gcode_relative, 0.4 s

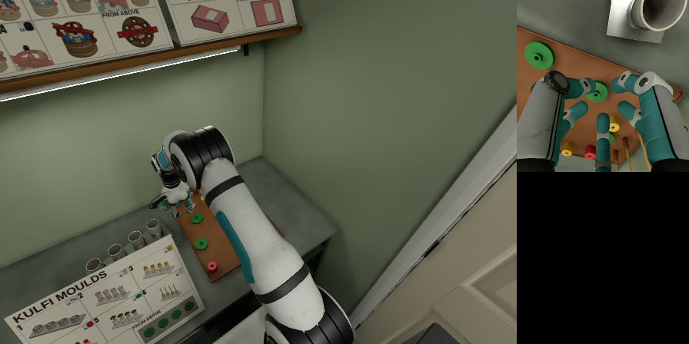R 697 37 117, 0 0 -100, 84 -55 0, 40, tips 0 -28 146, 27 -9 146, 16 23 146, -16 23 146, -26 -8 146. Base. Camera 11 140 912, 59 -42 -69, -57 -82 0

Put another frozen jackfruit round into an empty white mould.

G91 G1 X27.8 Y-82.0 Z-10.6 A0.3 B0.0 C-11.8 S39.7
